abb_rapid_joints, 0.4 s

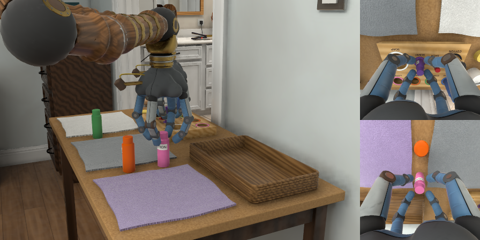R joints 72 49 -107 113 46 -93 1, 533 -264 86, 0 0 -100, 70 71 0, 53, tips 0 -37 179, 36 0 179, 0 36 179, -37 0 179. L joints -66 51 89 81 -51 -85 -62, 671 25 64, 1 0 -100, -71 70 0, 38, tips 0 29 178, 29 -1 179, 0 -29 179, -29 0 179. Torso joints 507. Base. Camera 161 -1192 408, 40 88 -27, 91 -42 0
T_ROB_R: MoveAbsJ [71.7,48.5,-107.0,112.6,45.6,-92.9,0.9], vmax, fine, tool0;
T_ROB_R: g_MoveTo 53.1;
T_ROB_R: Set_thumb [0.0,-36.5,178.6];
T_ROB_R: Set_index [36.4,-0.4,178.8];
T_ROB_R: Set_middle [0.5,36.1,179.0];
T_ROB_R: Set_ring [-36.5,0.3,179.0];
T_ROB_L: MoveAbsJ [-65.6,51.3,88.5,81.4,-51.4,-85.1,-61.6], vmax, fine, tool0;
T_ROB_L: g_MoveTo 38.3;
T_ROB_L: Set_thumb [0.0,28.7,178.5];
T_ROB_L: Set_index [28.6,-0.5,178.8];
T_ROB_L: Set_middle [0.0,-29.2,179.1];
T_ROB_L: Set_ring [-28.6,-0.2,179.0];
Set_torso [506.6];
Set_base [0.0,0.0,0.0];

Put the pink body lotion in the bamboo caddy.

T_ROB_R: MoveAbsJ [71.8,48.1,-107.6,111.4,45.0,-91.9,0.4], vmax, fine, tool0;
T_ROB_R: g_MoveTo 53.0;
T_ROB_R: Set_thumb [0.0,-36.1,178.6];
T_ROB_R: Set_index [36.0,-0.4,178.7];
T_ROB_R: Set_middle [0.5,35.8,178.9];
T_ROB_R: Set_ring [-36.2,0.3,179.0];
T_ROB_L: g_MoveTo 38.5;
T_ROB_L: Set_index [28.7,-0.5,178.8];
T_ROB_L: Set_middle [0.0,-30.0,178.5];
T_ROB_L: Set_ring [-28.7,-0.2,179.0];
Set_base [0.0,-0.1,0.0];
